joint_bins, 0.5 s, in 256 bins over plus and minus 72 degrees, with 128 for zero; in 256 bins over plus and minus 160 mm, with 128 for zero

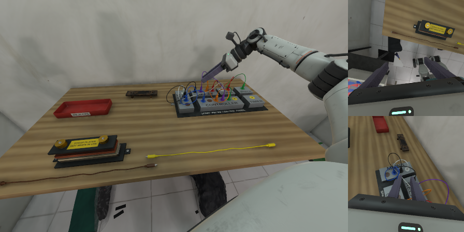R joints 98 66 -91 54 -56 71 -57, 613 -482 153, 51 44 -74, 66 -75 1, 30. L joints -19 136 36 92 134 -96 27, 411 326 287, 0 0 -100, 0 -100 0, 128. Torso joints 323. Base. Head -29 42. Camera 144 -40 439, 66 -36 -66, -48 -88 0

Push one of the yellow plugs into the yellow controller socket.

152 144 119 157 101 155 135 59 128 128 128 128 128 128 128 255 128 128 128 128 128 128
